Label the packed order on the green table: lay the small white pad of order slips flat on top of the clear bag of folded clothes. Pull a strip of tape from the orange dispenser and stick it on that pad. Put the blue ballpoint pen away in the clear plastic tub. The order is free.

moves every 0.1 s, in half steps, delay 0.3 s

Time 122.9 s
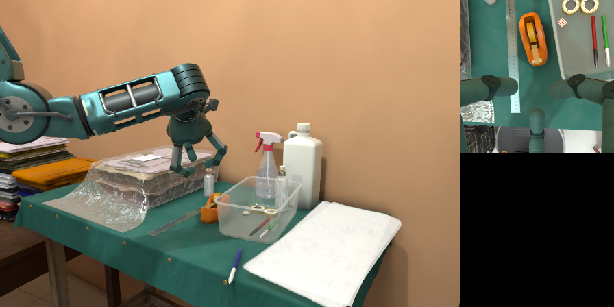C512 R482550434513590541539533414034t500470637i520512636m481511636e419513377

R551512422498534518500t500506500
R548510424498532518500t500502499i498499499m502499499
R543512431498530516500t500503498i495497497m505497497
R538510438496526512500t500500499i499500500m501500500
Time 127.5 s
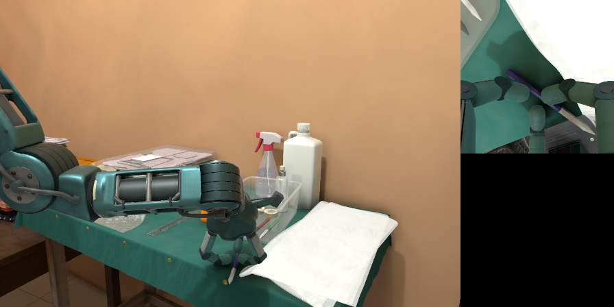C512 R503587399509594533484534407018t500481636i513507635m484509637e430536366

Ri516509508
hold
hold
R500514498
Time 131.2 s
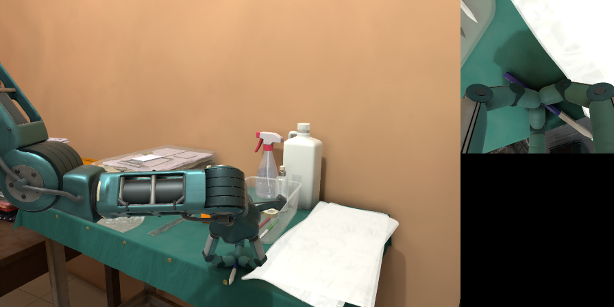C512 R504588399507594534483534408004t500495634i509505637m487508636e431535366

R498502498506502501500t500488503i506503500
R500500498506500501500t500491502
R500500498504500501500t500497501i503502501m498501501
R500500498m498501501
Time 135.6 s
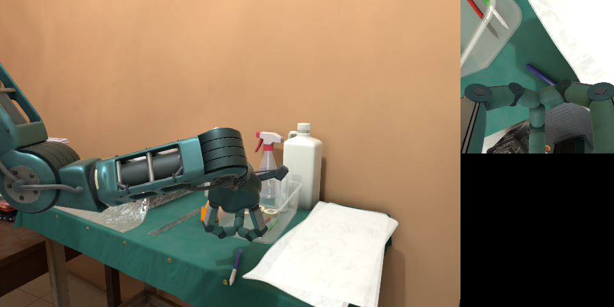C512 R503574398507593537483538409004t500493635i510506636m490506635e431535365

R500532500
R500528502498498502500
R500522500
R500518500498498500500
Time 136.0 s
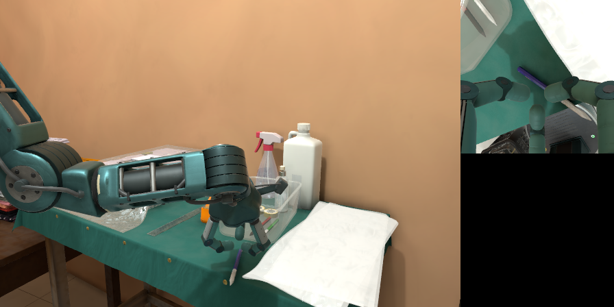C512 R504581399506593535484536408019t500482637i516509636m485509636e431535365

R500512500
hold
hold
R500508500498502500500
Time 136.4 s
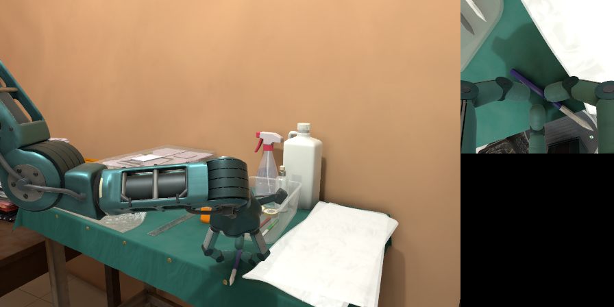C512 R504585399505594534485535407019t500482637i516509637m485509636e432534365

R500518498
R500520498
R500514498
R500508500
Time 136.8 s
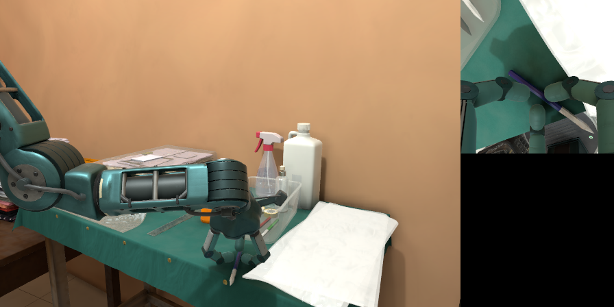C512 R504587399506594533485534407019t500482637i516509637m485509636e432535365

hold
hold
Rt500506500i496498501m504498501
hold
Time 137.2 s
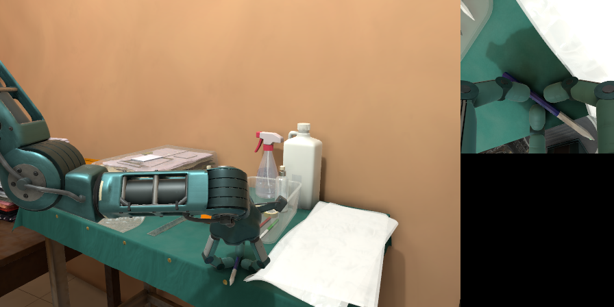C512 R504589398506594533485534407019t500482637i515509636m485509636e432534365

Rt500505499i496498500m504498500
R500506500t500504500i495497500m499500500
Rt500504501
Rt500503501i496497500
Rt500503501i495497500
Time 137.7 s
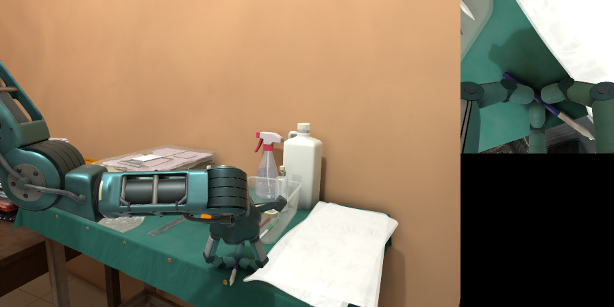C512 R504589398506594533485534407010t500487636i512507637m488507637e432534365

Rt500503501i499500499
hold
Rt500503501
Rt500503502
hold
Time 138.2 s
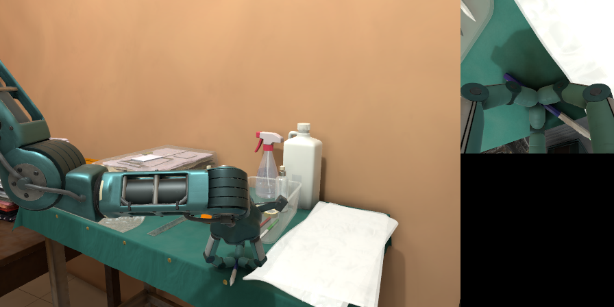C512 R504589398506594534485534407005t500492635i508504638m486508637e432534365

R498508500t500503501
Rt500503501
Rt500504501
hold
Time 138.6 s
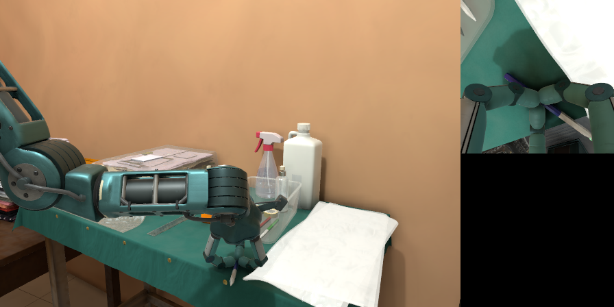C512 R504588399506594534485534407004t500495635i509505637m486508637e432534365

Rt500504501
Rt500501499i496498497m504498497
Rt500502498i493496495m506496496
Rt500504497i491495493m509495494
Ri491495494
hold
R498510500
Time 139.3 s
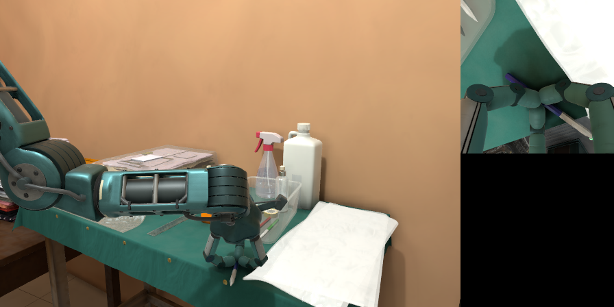C512 R504588399506594533485534407004t500496635i509505637m487508637e432534365

hold
hold
R498512500
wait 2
R498510500
R498508500
R498506500
R498502500
R498500500
R498498500
R498494500
R500492500
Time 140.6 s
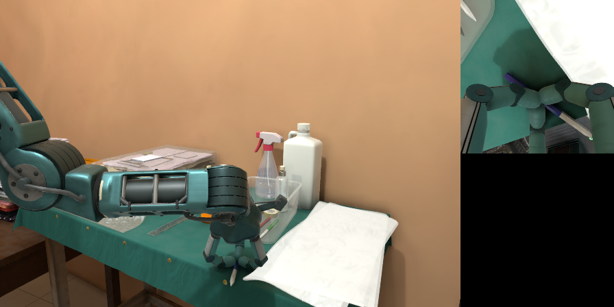C512 R504588399506594533485534407003t500496635i509505637m487508637e432534365

R500490500i492496495m506496495
R500490500
R500494500
Ri492495494
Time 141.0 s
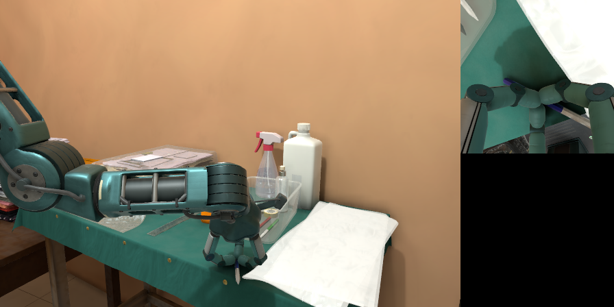C512 R504587398506594533484534407003t500496635i509505637m488507637e432535365

hold
Rm507496495
hold
Ri491495494
R500496500
R500484502
R500466502
